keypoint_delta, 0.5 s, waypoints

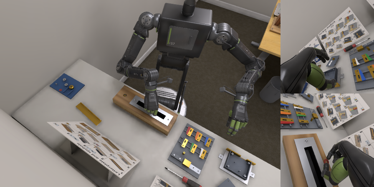R 95 896 490, -2 100 1, 10 1 -99, 5, tips 18 32 107, 18 59 108, 6 45 65, -10 42 58, -22 41 53. L 487 851 364, -15 87 -48, 29 50 82, 60, tips 15 -9 124, 23 -85 126, 6 -85 125, -10 -40 66, -22 -39 59. Base. Camera 1007, 2 83 56, 100 -3 0

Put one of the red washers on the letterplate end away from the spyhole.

R586512459498500493505500503t500502498i501495498m500500500r500500500l500500500 L500500500498498496501502504t500500500i500500500r500500500l500500500 B500500500
